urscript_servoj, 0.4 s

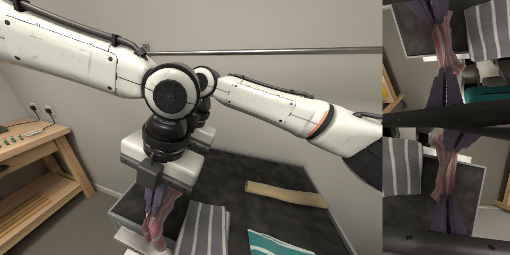R joints 100 -2 -79 73 107 -89 -98, 407 142 1110, -12 28 -95, 8 96 27, 4. L joints 143 26 -115 121 132 -85 73, 297 146 1116, -5 24 -97, -8 -97 -23, 3. Torso joints 402. Base. Head 15 28. Camera 158 24 1400, 85 23 -47, 26 -97 0
servoj([1.7522, -0.0362, -1.3775, 1.2780, 1.8727, -1.5447, -1.7160]) # right
rq_move(247) # right
servoj([2.4955, 0.4615, -2.0133, 2.1202, 2.3088, -1.4887, 1.2700]) # left
rq_move(248) # left
set_torso([0.402])
set_base([0.000, 0.000, 0.0000])
set_head([0.2628, 0.4876])

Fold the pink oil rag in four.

servoj([1.7096, -0.0742, -1.3551, 1.2536, 1.8276, -1.4493, -1.7268]) # right
servoj([2.5060, 0.4736, -2.0647, 2.1528, 2.2518, -1.5655, 1.2660]) # left
rq_move(247) # left
set_base([0.000, 0.000, 0.0001])
